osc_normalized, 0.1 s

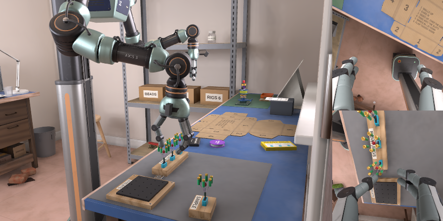R 335 -476 98, -12 5 -99, 91 -39 -13, 42, tips 0 -30 145, 12 29 147, -12 29 147. L 419 313 209, 0 0 -100, 0 -100 0, 126, tips 0 75 145, 12 -74 147, -12 -74 147. Base. Camera 383 -1301 389, -7 97 -22, 100 6 -3

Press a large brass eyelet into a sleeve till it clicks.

[0.000, 0.001, -0.004, 0.000, 0.000, 0.000, 0.34, 0.000, 0.000, 0.000, 0.000, 0.000, 0.000, 0.000, 0.000, 0.000, 0.000, 0.000, 0.000, 0.000, 0.000, 0.000, -1.00, 0.000, 0.000, 0.000, 0.000, 0.000, 0.000, 0.000, 0.000, 0.000, 0.000, 0.000, 0.000]
